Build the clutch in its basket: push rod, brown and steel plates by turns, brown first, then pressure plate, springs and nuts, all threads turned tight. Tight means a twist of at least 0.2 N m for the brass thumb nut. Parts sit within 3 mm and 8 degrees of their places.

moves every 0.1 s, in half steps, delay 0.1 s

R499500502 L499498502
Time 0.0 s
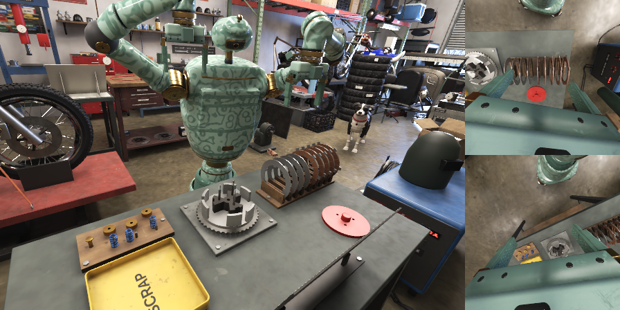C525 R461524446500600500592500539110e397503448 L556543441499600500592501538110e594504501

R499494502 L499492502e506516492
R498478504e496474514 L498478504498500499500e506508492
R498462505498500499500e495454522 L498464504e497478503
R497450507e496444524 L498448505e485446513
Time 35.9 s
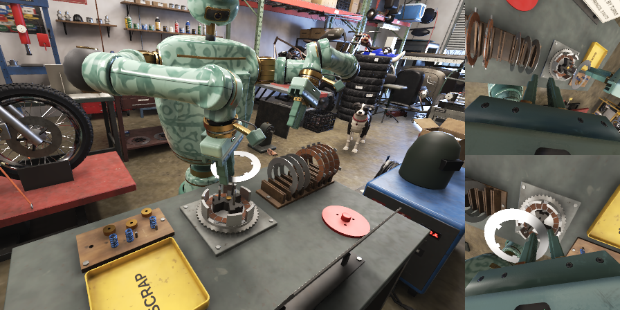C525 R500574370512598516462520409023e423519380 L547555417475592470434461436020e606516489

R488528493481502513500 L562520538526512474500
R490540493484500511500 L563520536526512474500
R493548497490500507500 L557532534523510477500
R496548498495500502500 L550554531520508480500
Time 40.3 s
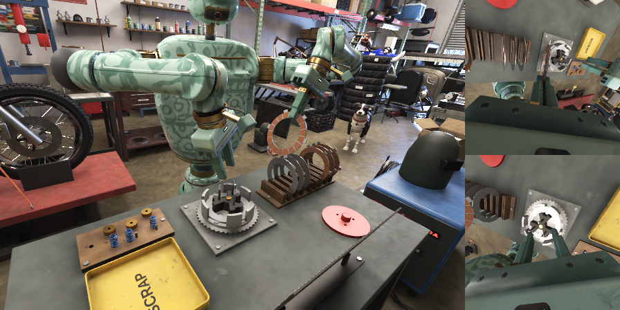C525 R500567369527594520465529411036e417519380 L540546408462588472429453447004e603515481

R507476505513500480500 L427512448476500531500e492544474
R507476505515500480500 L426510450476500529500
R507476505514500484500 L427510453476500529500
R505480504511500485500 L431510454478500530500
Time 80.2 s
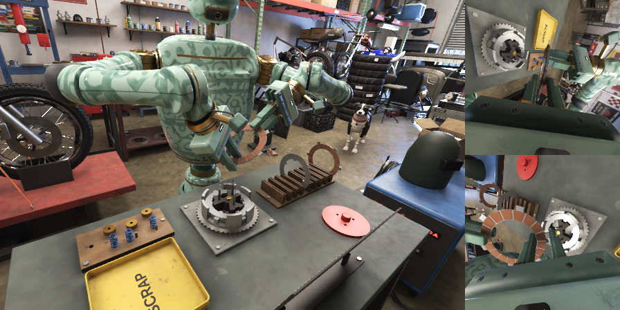C525 R505564373548581535475551418027e411526380 L514550390434557451454418466020e597538469

L532474523
R497502501497500503500 L547472536505500493500
R494510499492500508500 L554490541513500481500
R492516494489500515500 L552508540520500474500
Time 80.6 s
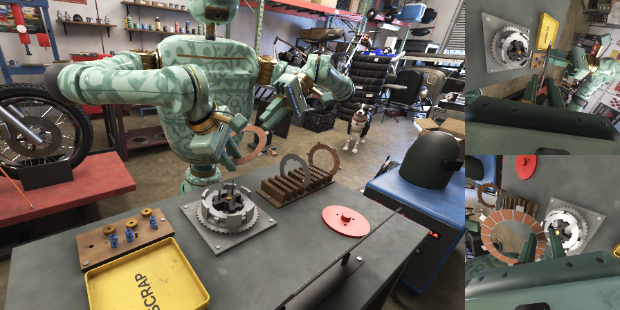C525 R505565373547582533474549417027e411526380 L522546395437561452451421464020e600535474

R489520491486500522500 L547520536524500471500
R485524489482500525500 L546526533523500468500
R486524492482500525500 L545526533523500468500
R484524491482502525500 L545526533524500469500
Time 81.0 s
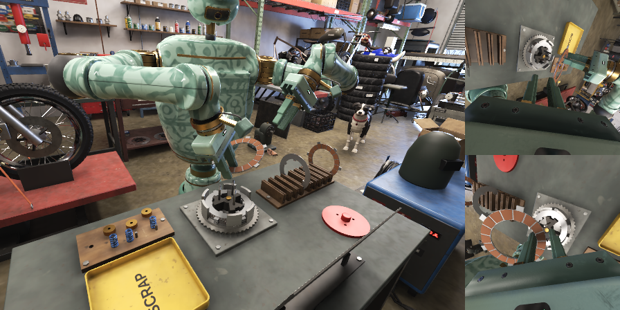C525 R502570371533592523467534412027e414522380 L532550403452580464436440452020e603527478

R485524489482500525500 L545526533524500469500
R485522489482500525500 L545524533523500468500
R487522490482500525500 L544522535523500468500
R486528492483500523500 L544522535523500468500
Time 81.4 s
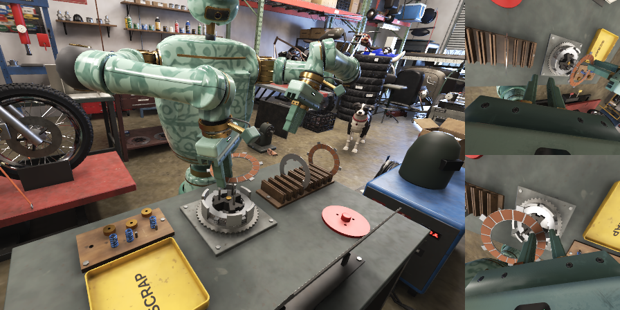C525 R499575368515598510462515409026e419518380 L542556410472594479425465444020e602519477

R486538492484500521500 L545522533523500468500
R490546493488500517500 L541534531521500472500
R495552498494500508500 L538554528519500476500
R497548501498500504500 L526562520514500482500
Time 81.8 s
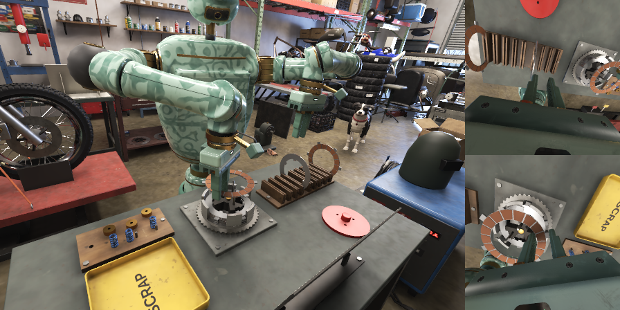C525 R497584366501600500461500408026e425517380 L552563417493600495420492440020e601514476

R500538500 L511554509
R500524500 L500536504
R499510502 L499516502
hold
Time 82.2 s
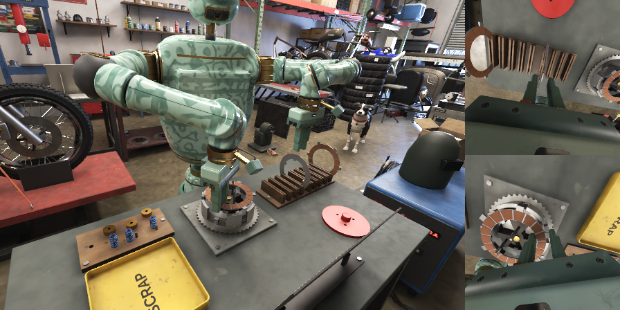C525 R497592366500600500461500408026e427522380 L554573419499600500420499440020e601517475

R499498502
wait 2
L499498502
hold
L497498501501500498500
hold
L500498500
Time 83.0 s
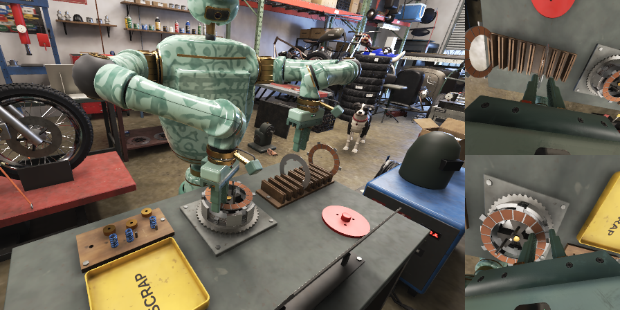C525 R497592366500600500461500408026e427522380 L554573419499600500420499440020e601517475

hold
L499502502
R499500502501500498500 L499520502
R499504502502500496500 L499538502499502502500
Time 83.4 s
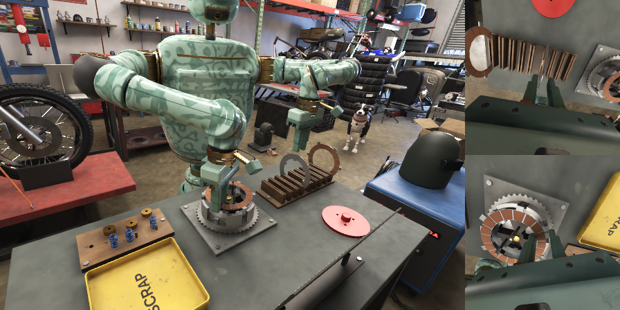C525 R497592366500600500461500408026e427522380 L554574418500600500420500440020e601517475

R499514502 L499540502
R499522502 L499534502
R499526502 L499518502
R499526502
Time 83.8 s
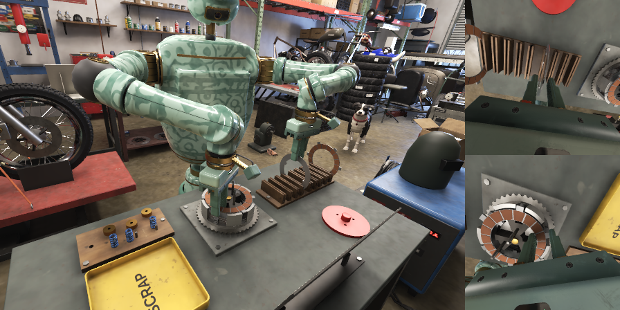C525 R497596366501600501461501408026e426524380 L554582419499600500419499441020e601522475

R500514500
hold
hold
R499500502
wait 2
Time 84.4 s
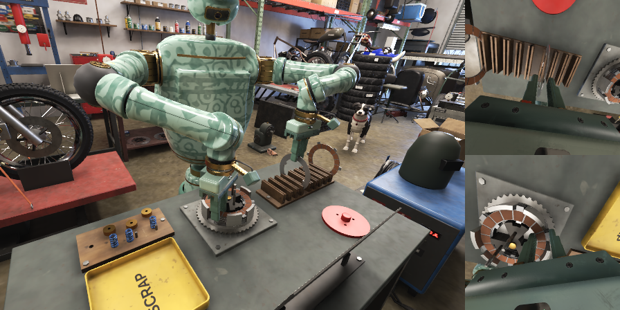C525 R497599366501600500461501408026e427526380 L554582419499600500420499441020e601522475

R499498502500500500510 L500500500500500500480
hold
hold
hold
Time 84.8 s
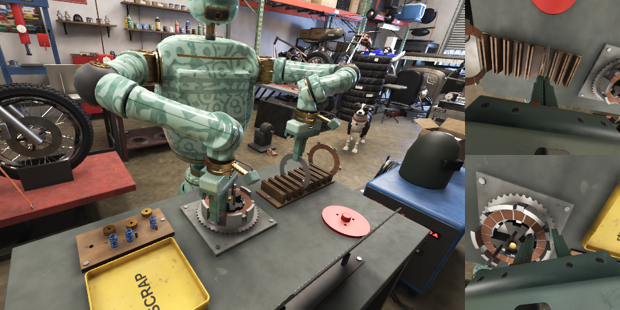C525 R497598366501600500461501408036e427526380 L554582419499600500420499441002e601522475

R500490500 L499484502e498484499
R500476500 L500456500
R499456502 L500428500
R497438501 L500410500
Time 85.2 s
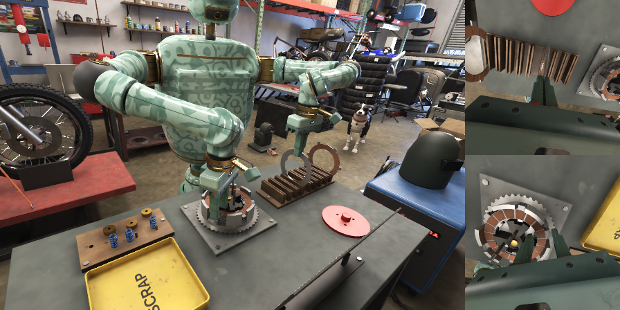C525 R497595366501600501461501408036e426525380 L554576418499600500419499441002e601519475

R500428500501500498500 L493402497497498503500
R502426501503500497500 L478406486492494509500
R503432503507500494500 L462428477484492517500
R506444507515500491500 L452462470478490521500
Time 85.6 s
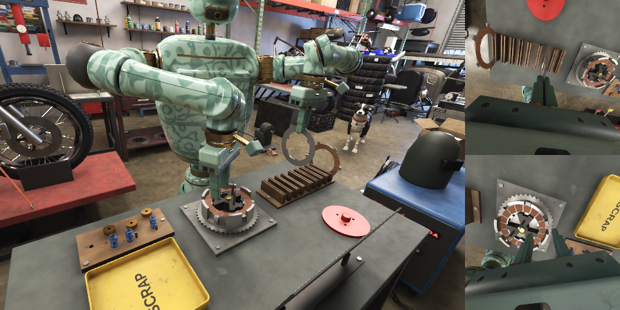C525 R497580367503600502461503408036e425517380 L551556416494600495421492439002e600510476

R509458508518500488500 L446486468474488524500
R509468508521500487500 L444496464474488526500
R509474510522500485500 L444496464474488526500
R509476510522500485500 L443496466474488526500
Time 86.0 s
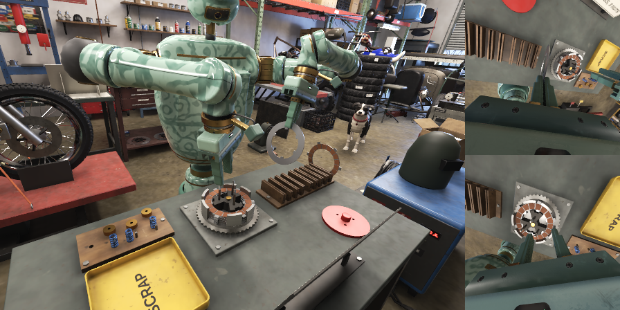C525 R499571368512598516462519410036e423515380 L539553409478594475430467436002e601514474

R509476510522500485500 L443494466474488526500
R509476510522500485500 L445494467474488526500
R509474510522500485503 L443494466472488525500
R509474508521500487500 L443494466472488525500
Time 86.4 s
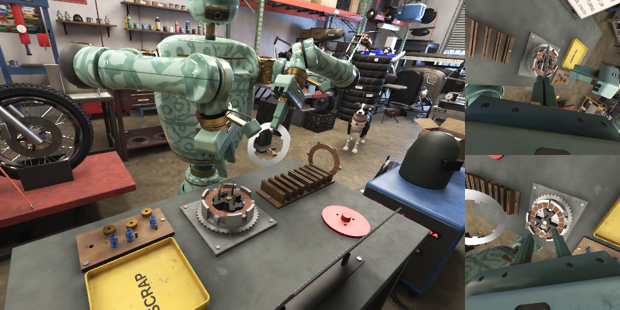C525 R501566370522592532465538414036e421517380 L527551401465582455445443439002e600523472

R509474508519500487500 L445492467474490526500
R507478510518500488500 L446492468474490526500e489542486
R506480507516500489500 L453494473477490523500e489536486
R505486504510500493500 L465494480482492516500
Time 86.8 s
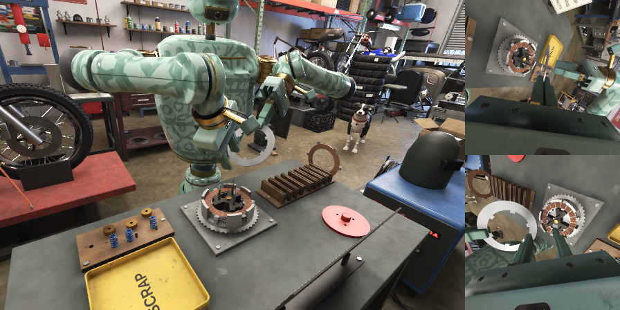C525 R502561372530584545470553421039e421519380 L516550394457565438462424448002e598532469

R503492503504500495500 L481496489489496510500
R501496503 L493496497
hold
hold
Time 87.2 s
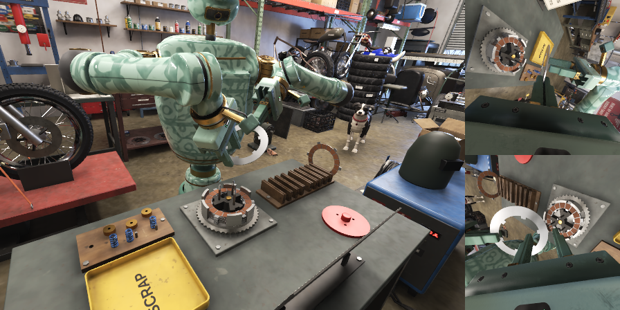C525 R503559372533582547471556422039e421520380 L512549391455558432468418452002e596536467

hold
R504510506502500501500
R508518512
R508518512
R506514511
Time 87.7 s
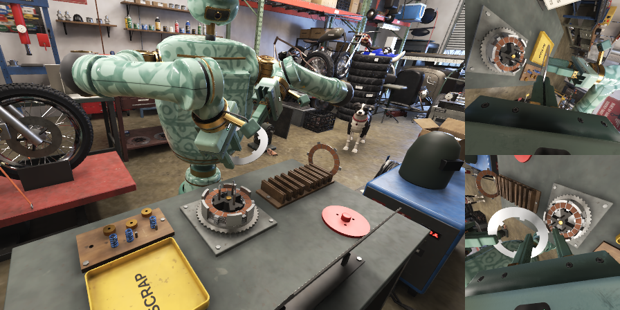C525 R504561373532581548471557423039e421521380 L512549391455558432468419452002e596536467

R503508508
hold
R500500500
R500500500500500500460
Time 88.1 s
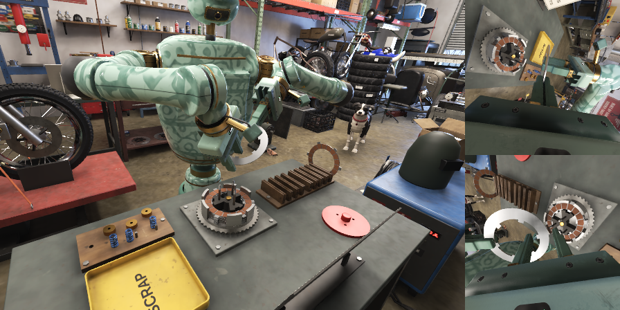C525 R505564375532582548471557423039e421522380 L512549391455558432468419452002e596536467

R499500502
hold
hold
hold
R499500502500500500500
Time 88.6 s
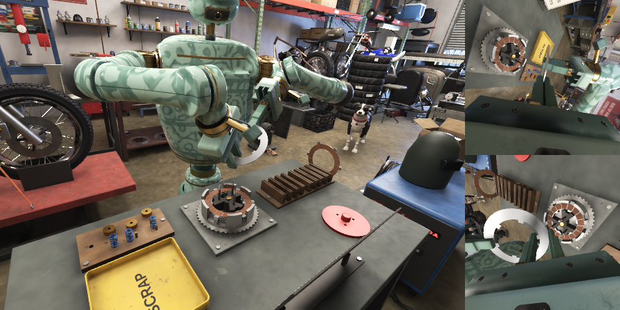C525 R505564375532581548471557423023e421523380 L512550392454558433468419452002e596536467

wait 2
L500498500498500499518
hold
L499500502
hold
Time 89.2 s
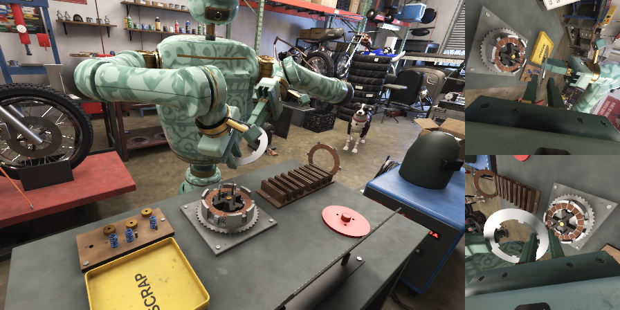C525 R505564375532582548471557423023e421523380 L512549391455558432467418452020e596536467

L502498505
L513482521
R500498500 L526470540503500499500
R498502499497500503500 L550478555508502492500
R495510498490500507500 L569494561515506485500
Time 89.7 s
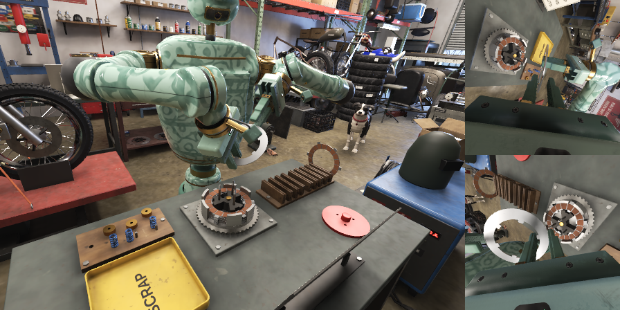C525 R505564375532581548471557423023e421523380 L515546396455558433467419452020e599534471

R492516494484500511500 L581510560521510481500
R489520491480500515500 L583520556525512478500
R487522490478500516500 L585526555526512476500
R489522491478500515500 L585526555526512474500
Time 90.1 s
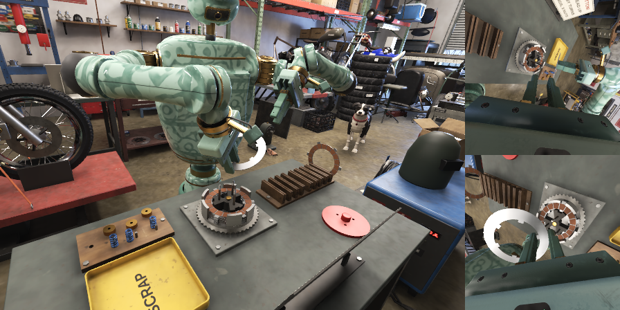C525 R503568373526588539467546418023e422521380 L532547408459572444454431444020e606528486

R488522493478500515500 L585524555526512474500
R486522492478500515500 L585524555528510475500
R487520490478498515500 L586524557528510475500
R489520491478498515500 L587524556526512474500
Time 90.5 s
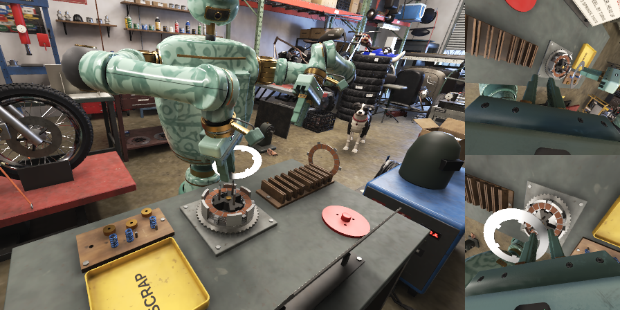C525 R501573371515596523463527411023e422518380 L550553420470588462439452437020e608524498

R489520491478500515500 L589524556526512476500
R489524491480500515500 L589522556526510476500e501478538
R490536493484500512500 L587522556526510474500e500480530
R491546496487500510500 L583526554526512474500
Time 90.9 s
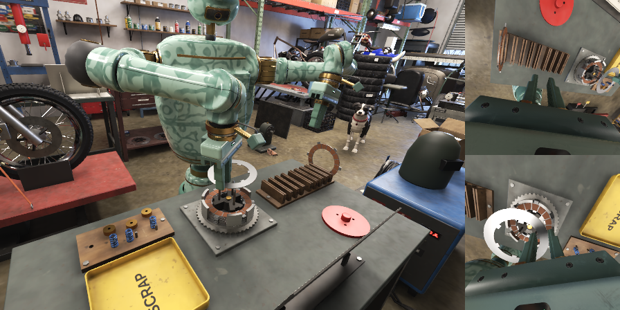C525 R498578369504600507461508408023e425516380 L569558432483597481427475436020e609520507

R493550497493500506500 L571544547522510479500
R498544499 L556560536518508484500
R500536500 L533560523511504490500
R500524500498500499500 L511544509
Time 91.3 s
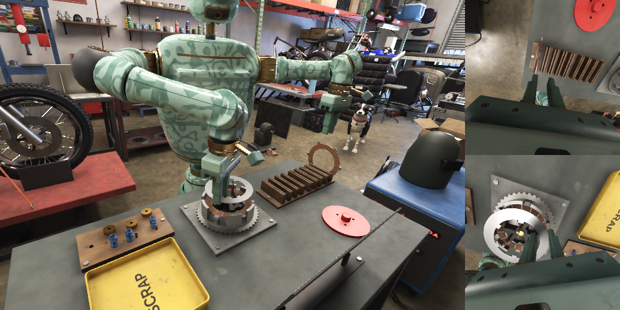C525 R497588368499600501461501408023e427519380 L584567442497600498420496440020e609520512

R499512502 L501522503
hold
R499498502 L500500500
hold
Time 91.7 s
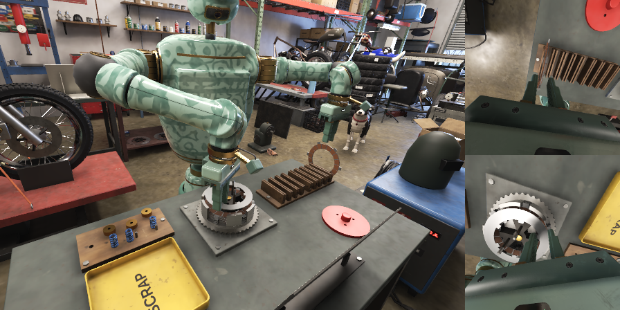C525 R497592368500600500461500408023e427521380 L586573443499600500420499440020e609522512

hold
hold
hold
R498498499
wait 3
R501500503 L500516500
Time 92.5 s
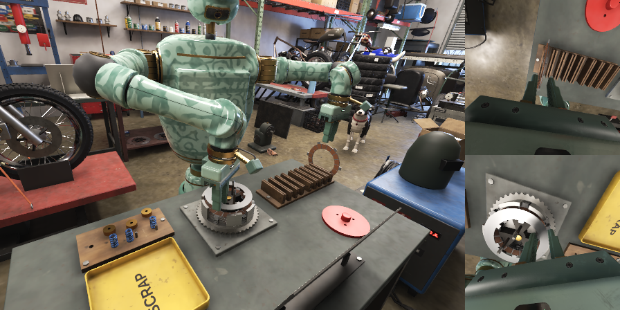C525 R497592367500600500461500408023e427521380 L586574443499600500420499440020e609522512

R500502504 L500534500
R501512503 L500536500501502498500
R499520502 L500528500
R499522502501500498500 L500516500500500500500
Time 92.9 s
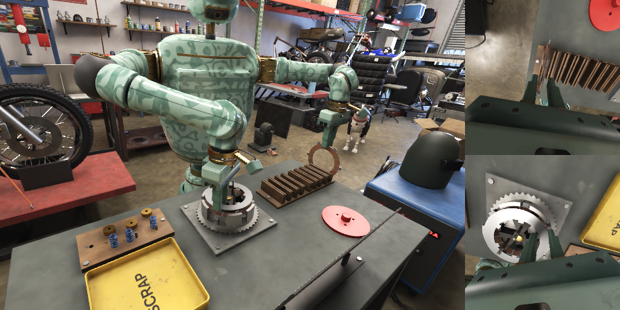C525 R497593368500600500461500408023e427522380 L586579442499600500420499440020e609524512

R499518502 L499504502
R500510500
hold
hold
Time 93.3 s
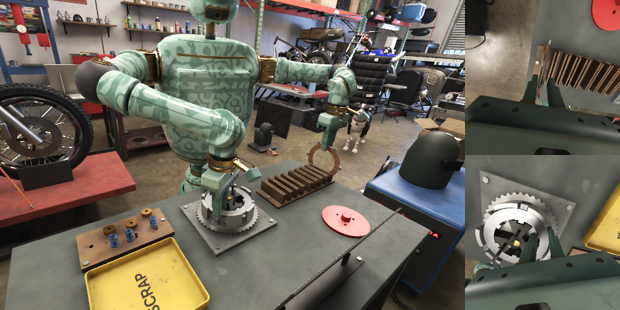C525 R497597368500600500461500408023e427525380 L586581442499600500420500440020e609524512

hold
R499498502500500500513 L500498500500500500480
hold
hold
hold
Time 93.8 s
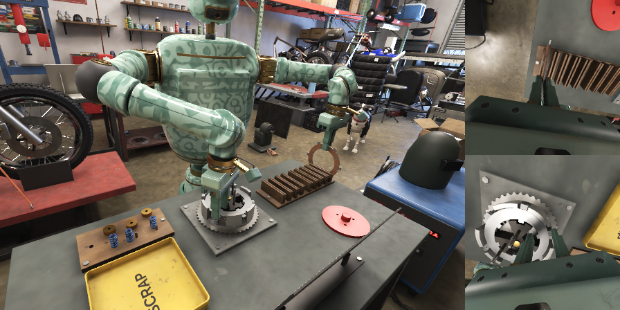C525 R497597368500600500461500408036e427525380 L586581442499600500420499440003e609524512

R500490500 L499484502
R500476500 L499456502
R499456502 L500428500
R499438502 L500410500
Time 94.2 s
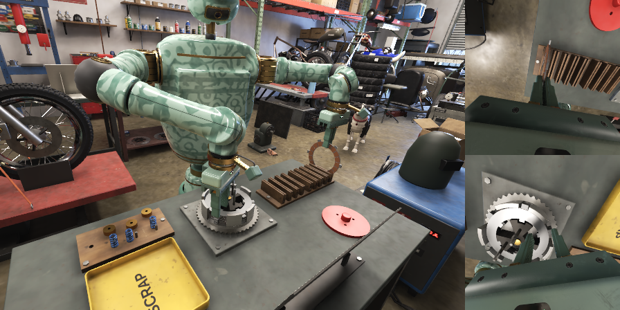C525 R497595368500600500461500408036e427523380 L586577442499600500420499440004e609523512

R500430500503500499500 L489404491498500504500
R500428500503500497500 L467410477493500510500
R502434501506500492500 L442432457486500516500
R505448502511500485500 L420464443481500522500
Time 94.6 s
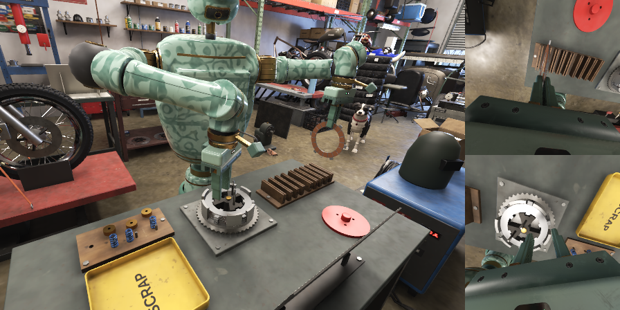C525 R497581368502600501461502408036e426515381 L583557440496600497420495441004e609517509

R507462505514500482500 L407486433479500528500e498506455
R507472505515500480500 L402494429477500532500
R508476506515500480500 L402496429477500532500
R509476504516500479500 L403498431477500532500
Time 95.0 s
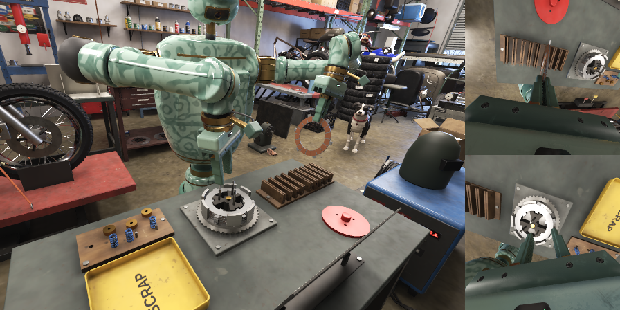C525 R499572369514598511462515409036e420515380 L564552426477596483423472443004e608518498

R508476506516500479500 L403498431477500532500
R507474505513500480500 L402496431476500531500
R507474505513500480504 L403494431476498531500
R507476505515500480500 L403494431476498531500
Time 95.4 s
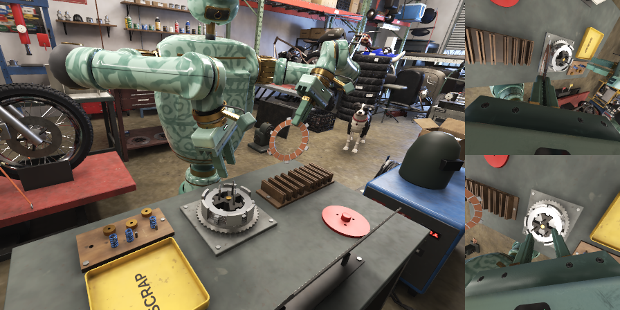C525 R501566370529593522466531411036e416518380 L543551411457585469432447450004e606525487

R507476505515500480500 L405494432476500531500
R507478505513500481500 L407494433478500530500
R505482504511500485500 L418494442482500527500
R503488503508500491500 L440494458485500520500
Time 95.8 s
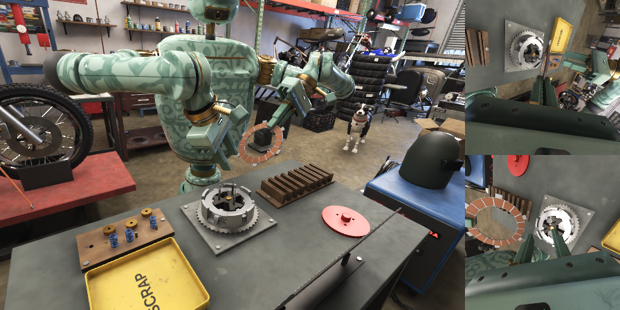C525 R502561371542585531472545415040e412521380 L523550396440567456446426460004e600535474

R503492503 L465498476488500512500
R501496503501500498500 L486500492
hold
hold
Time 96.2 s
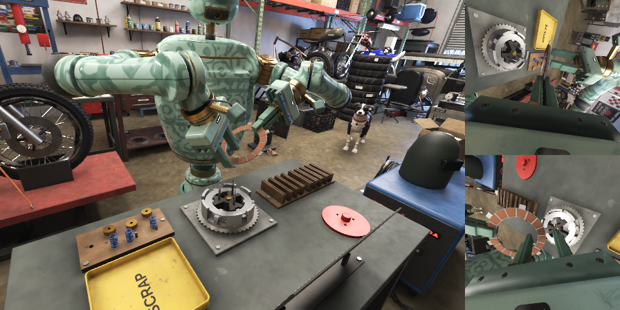C525 R503559371545582535474549417040e411522381 L515549390434557451454418466004e596540469

hold
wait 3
R501500503
hold
hold
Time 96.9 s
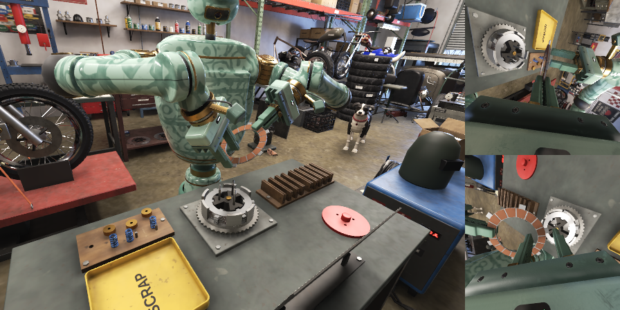C525 R503560371546582535474550417040e411522381 L515549390434557451454418466004e596540469

hold
R503508503499500497500
R508516508498500495500
R509518508500502496500
R508512506
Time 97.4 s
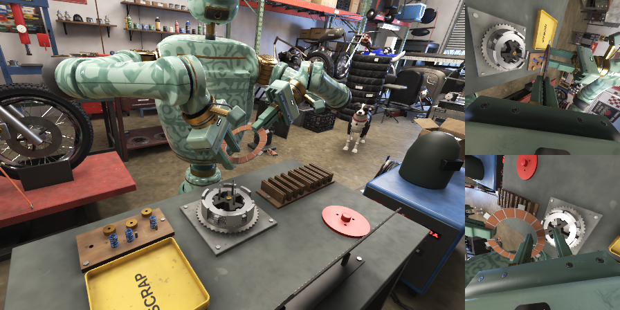C525 R504562372547581534475549417040e411524381 L515549390434557451454418466004e596540469

R505508504
hold
R501500503
R499498502500500500460
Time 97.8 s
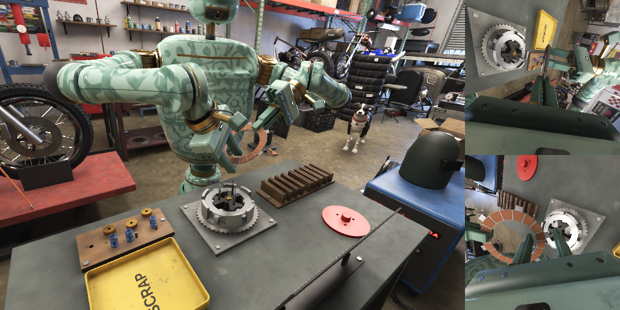C525 R505564372548581534474550417040e411526381 L515549390434557451454418466004e596540469

R499500502
hold
hold
hold
